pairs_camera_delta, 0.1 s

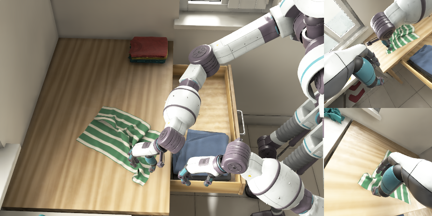R -82 251 1719, -2 67 74, -91 -32 26, 53, tips 22 21 153, 30 95 155, 6 94 154. L 135 273 1496, -1 67 74, 97 20 -16, 45, tips 22 -25 153, 30 -91 154, 6 -91 155. Base. Camera 1618, 1 -67 -74

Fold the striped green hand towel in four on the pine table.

R: position x=+9 y=-35 z=+2 rotation rx=-0.2 ry=-2.5 rz=-3.8 grip=-6 thumb thumb_x=+0 thumb_y=+7 thumb_z=-1 index index_x=+0 index_y=-5 index_z=-1 middle middle_x=+0 middle_y=-2 middle_z=-1 | L: position x=+0 y=+0 z=+1 rotation rx=-0.1 ry=+0.0 rz=+0.0 grip=+1 thumb thumb_x=+0 thumb_y=+0 thumb_z=+0 middle middle_x=+0 middle_y=+0 middle_z=+0 | base forward=+0 left=+0 turn_left=+0.0
